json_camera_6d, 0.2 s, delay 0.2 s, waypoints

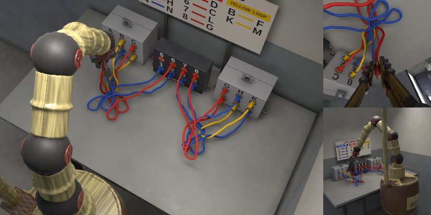R -242 -185 1557, -17 11 98, -95 26 -19, 15. Base. Camera 1450, 2 -50 -87
{"arm": {"position": [-0.242, -0.185, 1.557], "rotation": [0.276, 0.959, -0.056, -0.946, 0.261, -0.190], "gripper": 0.015}, "base": [0.000, 0.000, 0.000]}

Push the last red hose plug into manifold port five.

{"arm": {"position": [-0.142, -0.176, 1.554], "rotation": [0.034, 0.994, -0.102, -0.999, 0.030, -0.042], "gripper": 0.000}, "base": [0.000, 0.000, 0.000]}
